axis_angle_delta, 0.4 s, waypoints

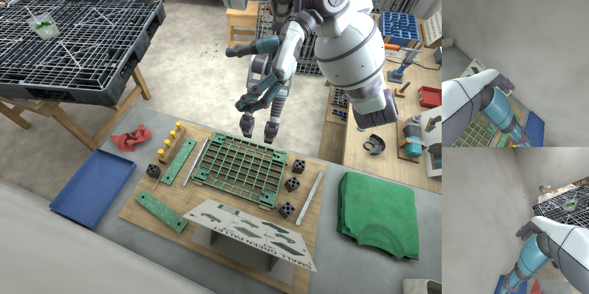R 475 -549 1485, 85 -1 -53, -1 -100 -1, 119, tips 21 -14 152, 30 130 154, 6 130 155. L 641 11 1391, 32 -84 -43, -79 -49 37, 119, tips 21 14 152, 30 -130 154, 6 -130 154. Base. Camera 1027 136 1726, -48 -23 -85, -37 93 -5

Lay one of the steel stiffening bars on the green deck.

right position: 0.1 0.3 -0.6; rotation: -0.94 0.23 -0.27 0.3; middle: 0.0 -0.2 0.0
left position: -0.3 0.3 -0.4; rotation: 0.85 0.25 -0.46 0.3; thumb: 0.0 0.0 0.0; middle: 0.0 0.2 0.0
base: 0.0 0.0 0.0
